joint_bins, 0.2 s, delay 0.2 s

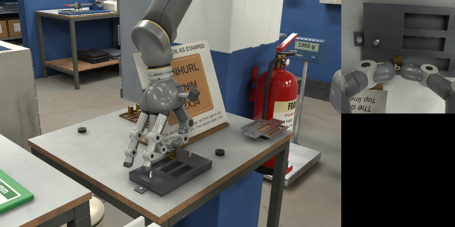R joints 4 40 -7 111 0 49 -88, 511 -59 41, -18 11 -98, 58 81 -2, 5, tips 0 -16 158, 30 115 164, 0 12 160, -30 115 164. Torso joints 792. Base. Camera 418 760 446, 11 -93 -35, -99 -12 1

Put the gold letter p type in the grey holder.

128 128 128 128 128 128 128 20 128 126 128 128 128 128 128 130 128 128 128 128 128 128 128 128
